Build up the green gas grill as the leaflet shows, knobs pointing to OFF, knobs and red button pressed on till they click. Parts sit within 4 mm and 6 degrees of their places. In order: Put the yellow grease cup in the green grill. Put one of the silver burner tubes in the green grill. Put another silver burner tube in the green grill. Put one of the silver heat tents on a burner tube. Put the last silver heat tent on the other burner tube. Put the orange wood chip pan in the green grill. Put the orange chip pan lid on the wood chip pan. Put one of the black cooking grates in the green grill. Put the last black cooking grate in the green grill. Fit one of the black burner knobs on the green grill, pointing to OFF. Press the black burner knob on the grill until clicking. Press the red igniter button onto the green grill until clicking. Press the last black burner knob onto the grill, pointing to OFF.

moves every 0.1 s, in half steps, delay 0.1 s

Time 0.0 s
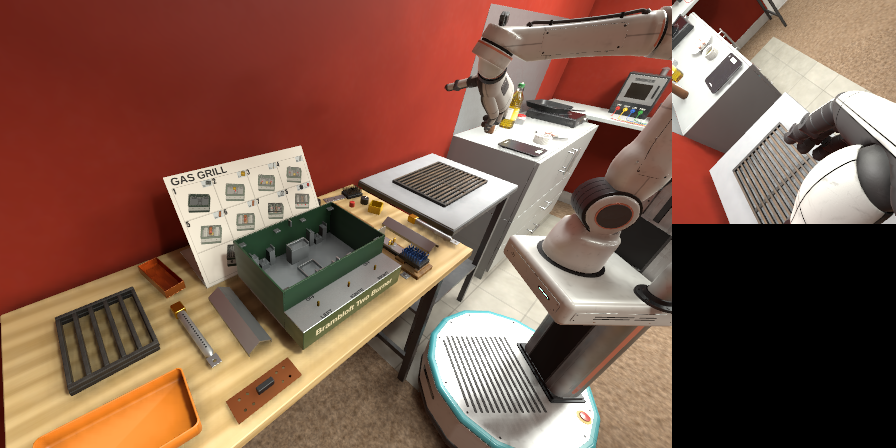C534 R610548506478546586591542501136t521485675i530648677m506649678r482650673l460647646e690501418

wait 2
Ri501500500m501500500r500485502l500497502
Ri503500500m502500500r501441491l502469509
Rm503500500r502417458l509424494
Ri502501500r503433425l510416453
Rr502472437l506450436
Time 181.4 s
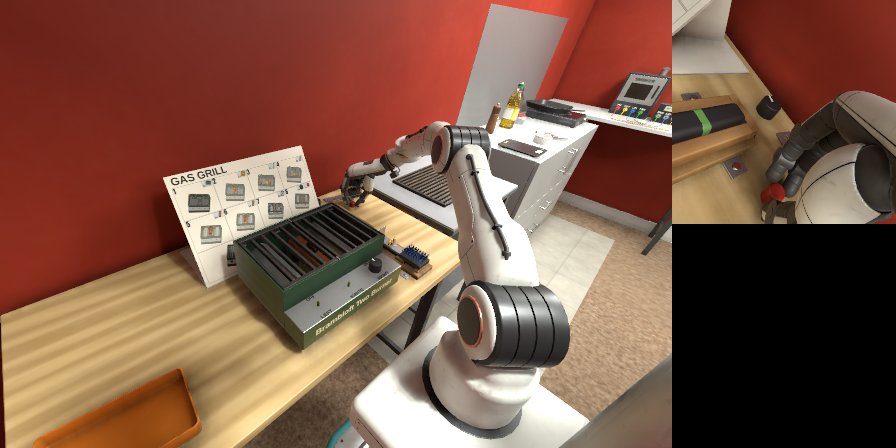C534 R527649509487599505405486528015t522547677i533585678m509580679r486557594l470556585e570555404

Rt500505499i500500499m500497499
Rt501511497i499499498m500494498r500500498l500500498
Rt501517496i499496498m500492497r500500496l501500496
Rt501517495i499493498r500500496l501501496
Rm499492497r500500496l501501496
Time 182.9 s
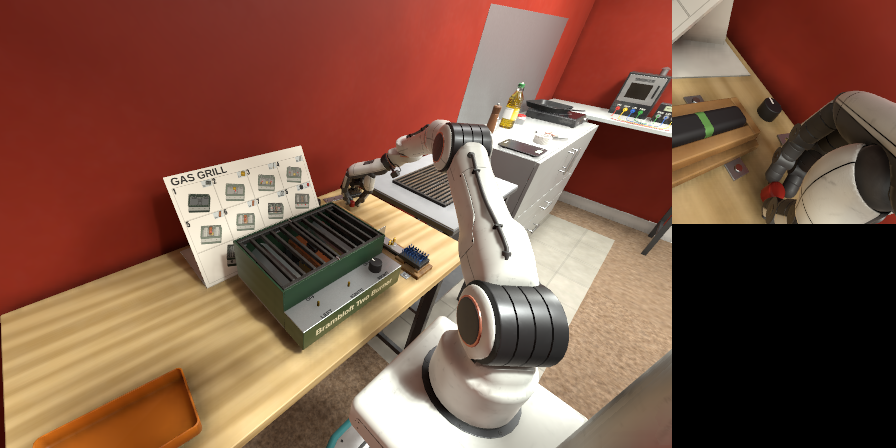C534 R528646507487599505405486528011t522549677i534584678m509579678r486559580l469559573e571553403

R521414446500492500500r500502499
R518416431500488500500
R512422419497484499500
R505432409497482499500
R500440402497480499500
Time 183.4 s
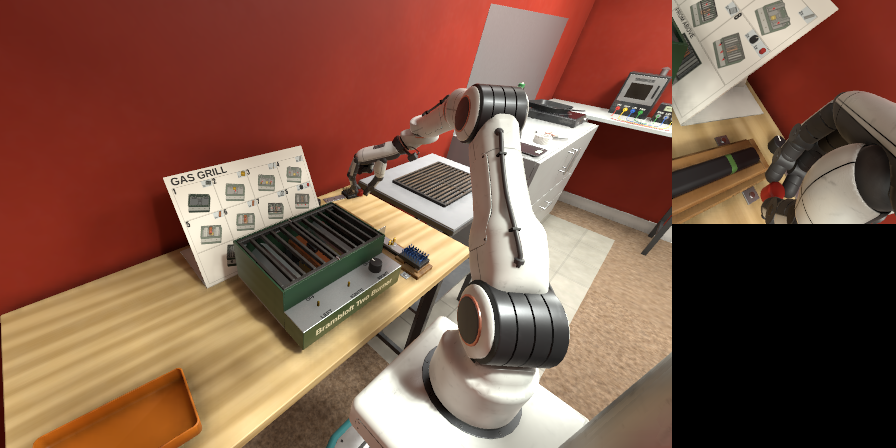C534 R532625490486599505403486519011t522549677i534584677m509579678r486561580l469559572e573533391

R496450400497476499500
R493458397496474500500
R489462394496474500500
R488466392496472500500
R487466391496472500500
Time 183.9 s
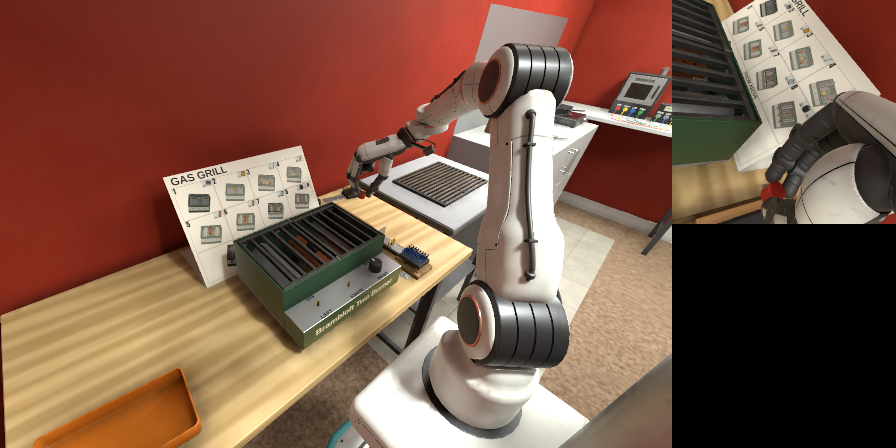C534 R530613463486599502401486497011t522549677i534584677m509579678r486561580l469559572e572516374

R487466391497472499500
R486466392498472501500
R486468392496472500500
R486468392496472500500
R487466393496472500500
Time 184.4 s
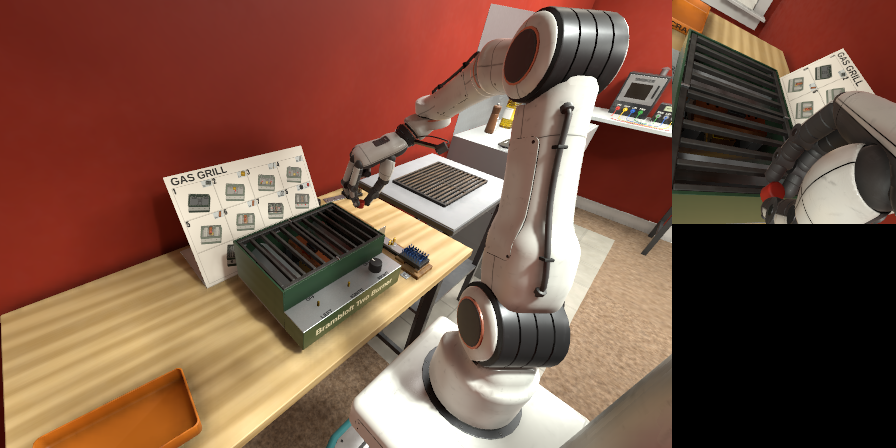C534 R526604433486599498405486472011t522549677i534584677m509579678r486561580l469559572e571506355

R485466394496472500500
R485468394496472500500
R485474394496472500500
R483482391496472500500
R486498392496474502500
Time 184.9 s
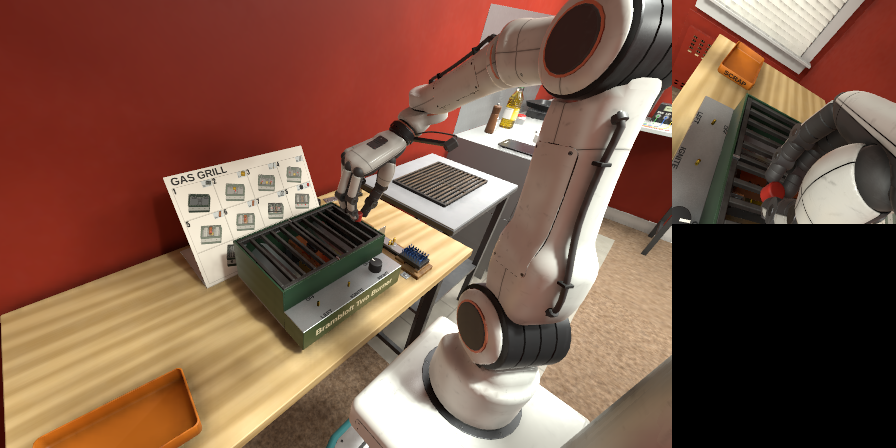C534 R522597404488599495415487449011t522549677i534584677m509579678r486561580l469559572e571501336

R488520397496474502500
R492552413496478500500
R493576435496482500500
R496586460498488501500
R500584482
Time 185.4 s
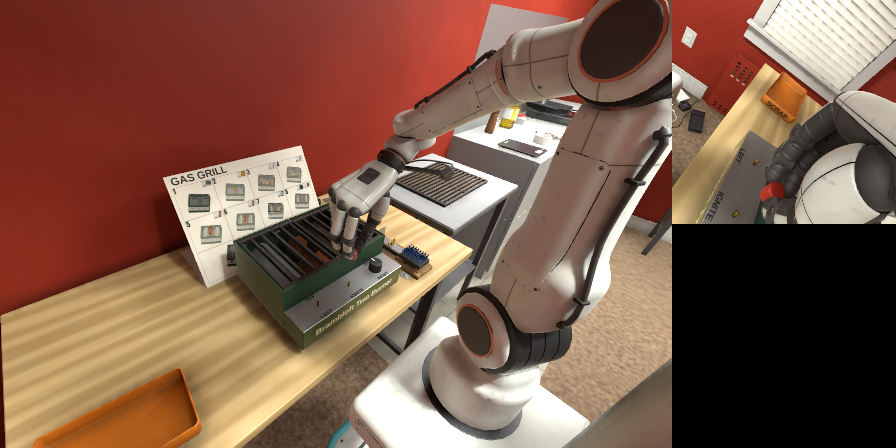C534 R519609381489599491427486433011t522549677i534584677m509579678r486561580l469559572e572500325

R503564492
R503542496
R500518500500500500500
R500504500
hold
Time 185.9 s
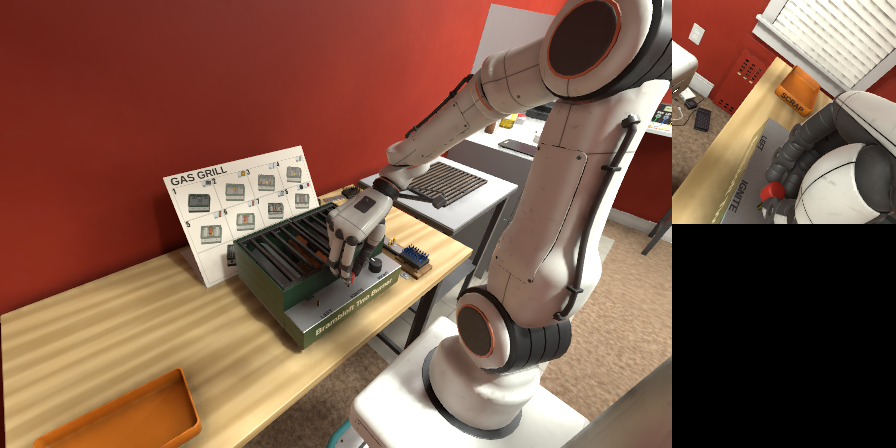C534 R519622379489599490428485432011t522549677i534584677m509579678r486561580l469559572e569501333

Rt499515495
hold
hold
R503500501
hold
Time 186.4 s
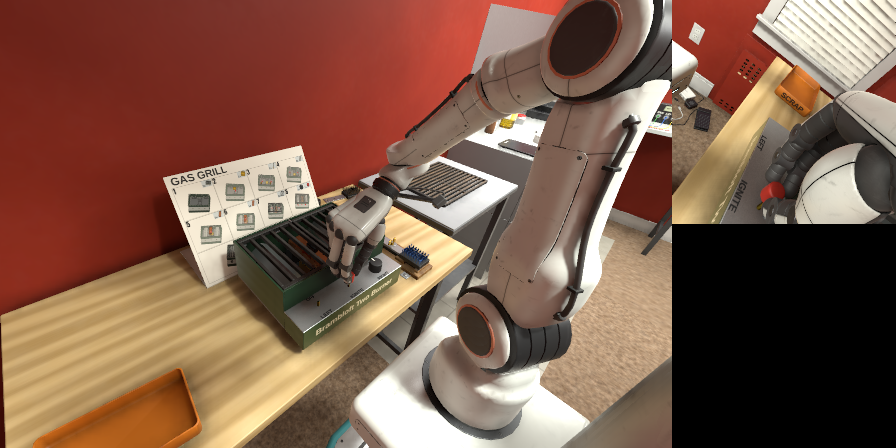C534 R519622379489599491428486432011t522549677i534584677m509579678r486561580l469559572e569501333

R501500502
hold
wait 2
R500502500
R501506502
R501510502501498497500
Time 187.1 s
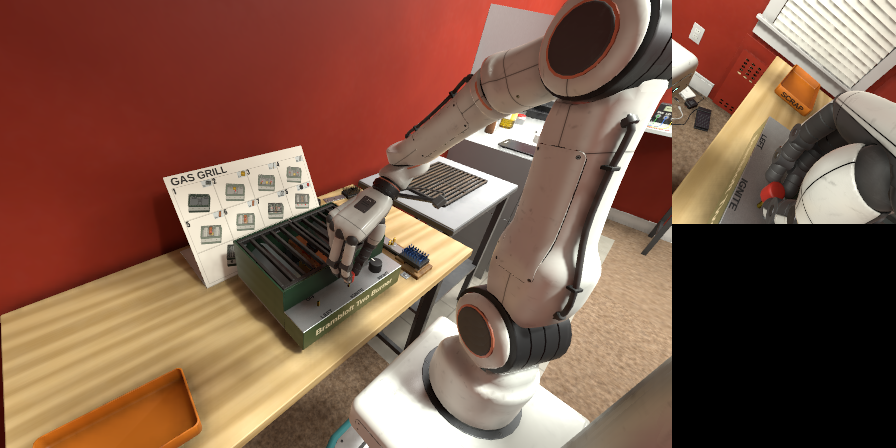C534 R519622380489599491428486432011t522549677i534584677m509579678r486561580l469559572e569501334

R501510502
R500510500
R500510500
R500510500
R500510500
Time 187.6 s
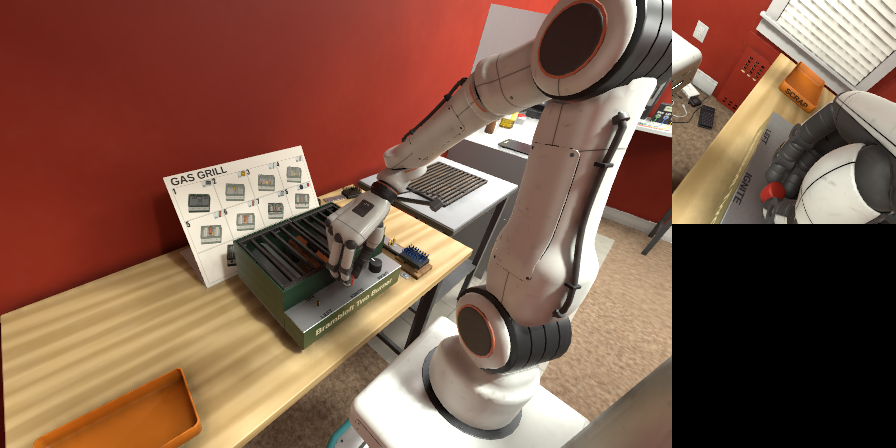C534 R519625380490599491428487432011t522549677i534584677m509579678r486561580l469559572e568501336

R502508499
R502506499
R500506500t501515496m499492496
R500508500
R502512499
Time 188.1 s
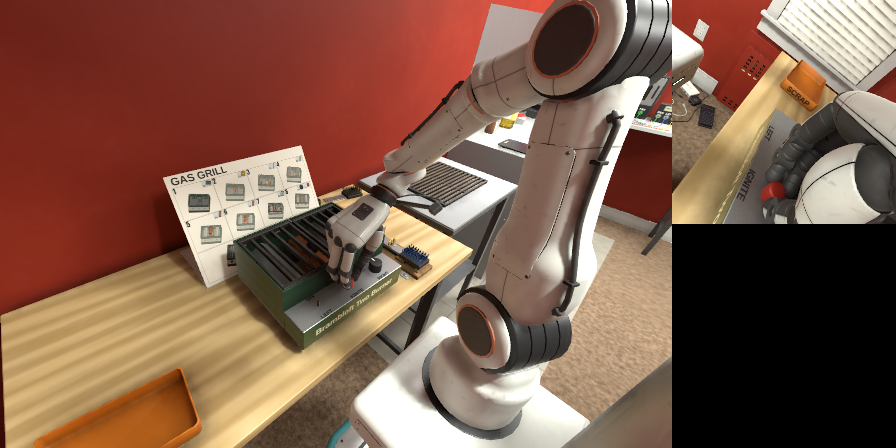C534 R519627380490599491428487432011t522549676i534584677m509579678r486561580l469559572e568501337

R500498500
R499496498
hold
hold
hold
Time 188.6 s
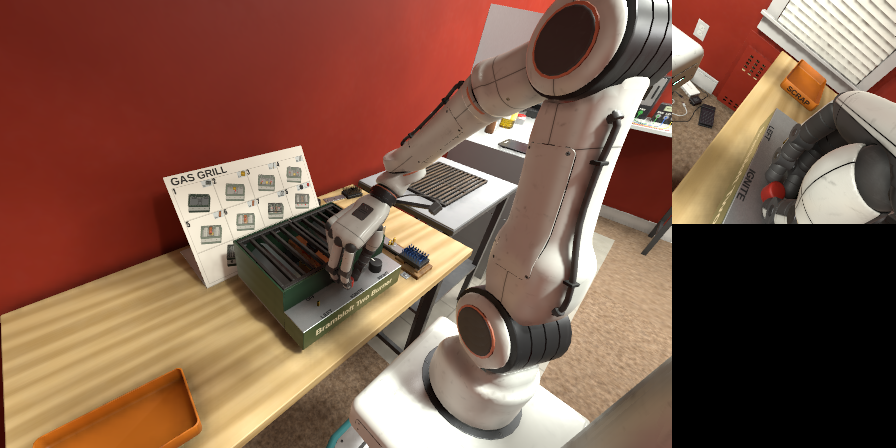C534 R519627380490599491428487432011t522549677i534584677m509578677r486561580l469559572e568501337

hold
Rt500519494i498492498m499491496
R499504498t502529489i498487495m499486493r499500501l501500501
R499508498t503534486i497485494m499484492r499500500
R499512498
R501516497t502533487
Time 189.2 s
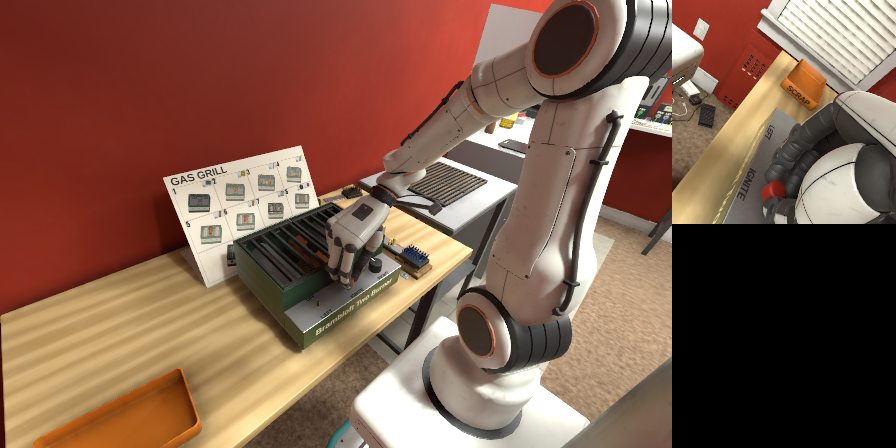C534 R519628380490599491428487432009t522550676i534584677m508578677r485561580l469559573e568501337

R501522497i497484494l500500499
R498526496t503533487i497484495m499486493
R500532496
R499536494
R497538493
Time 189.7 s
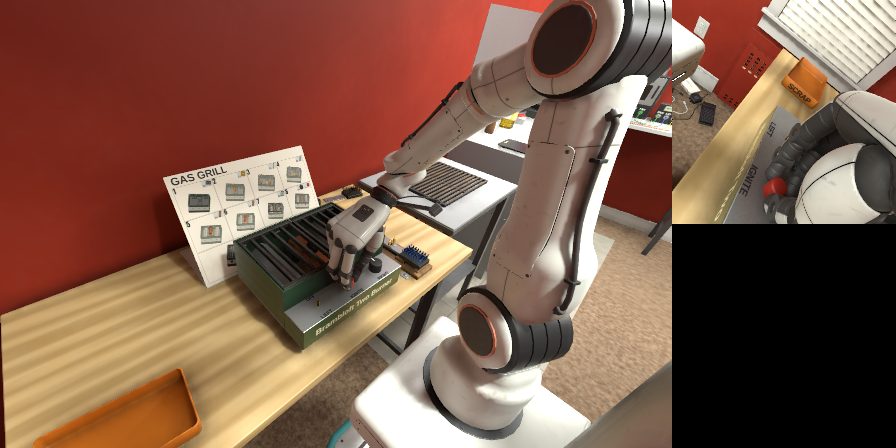C534 R519628381490599492428487432007t522553675i534586678m507576676r485561580l468559572e568501339

hold
hold
R496528491
R496518491
R496510491
R497502493
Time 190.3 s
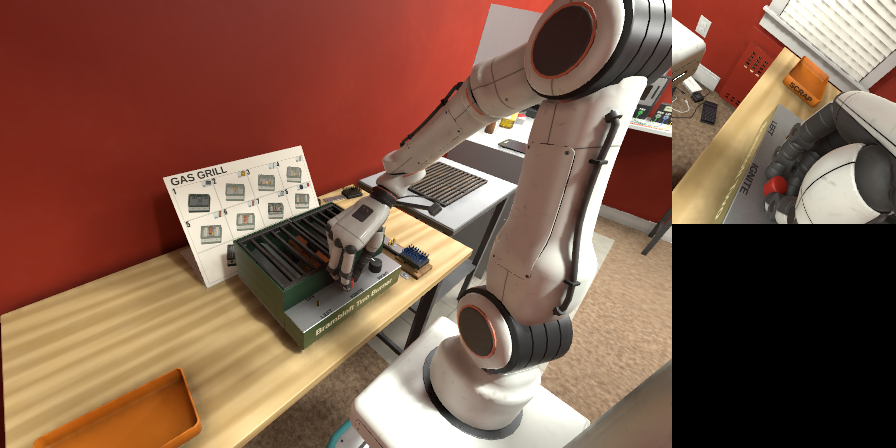C534 R519629381491599492428488431005t523554675i535587679m507575675r485561580l468559572e568502338

R497500493
R497498493
hold
hold
hold
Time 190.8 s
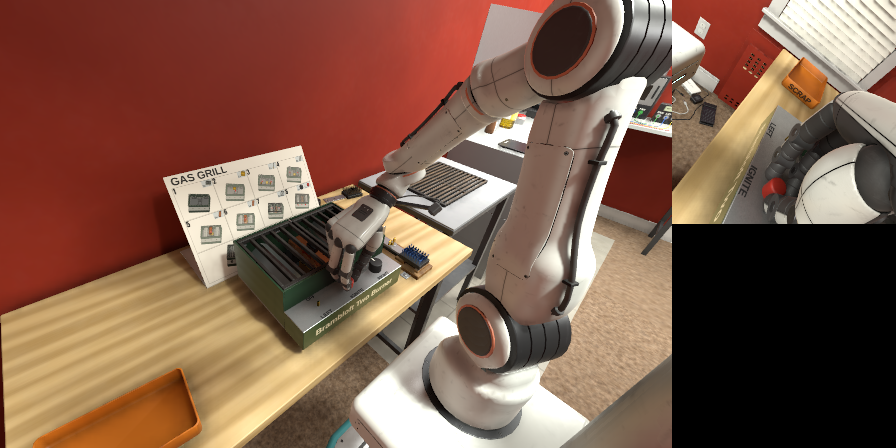C534 R519628381491599492428488431005t523553675i534586679m507573675r485561580l468559572e568502338

R497498495
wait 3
Rt501516495i498491497m500500501
R497502495t501500500i500499500m500506504
Rt500499500i500501500m500508504
R497502495t500499500i500501500m500509504
R497502495498500501500t500499500i500502500m500510504
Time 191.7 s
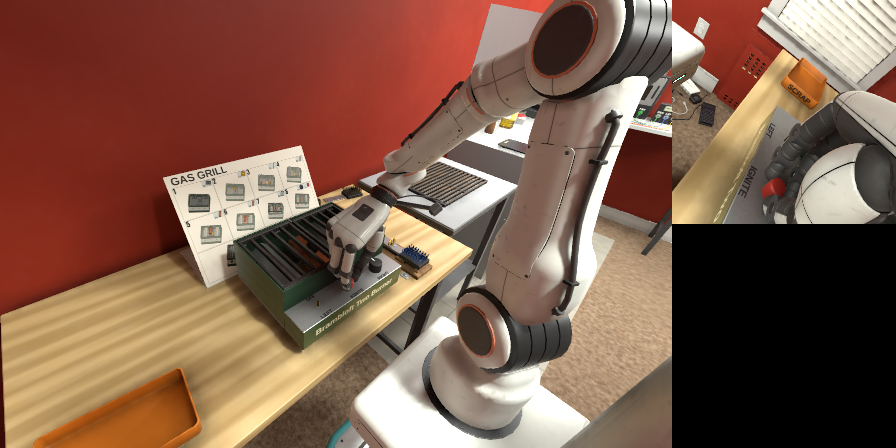C534 R519628381490599492428487432005t523551676i535588679m507566672r485561580l468559572e568501338

Rt500498499i500503499m500509503
Rt499492499i499507499m500520503r500497504l501498504
Rt499490500i499503499m501523503r501496505
Rt498490501m502517502r500498510l501497508
R502496499t498489502i500501500m501506501r500499507l500499505
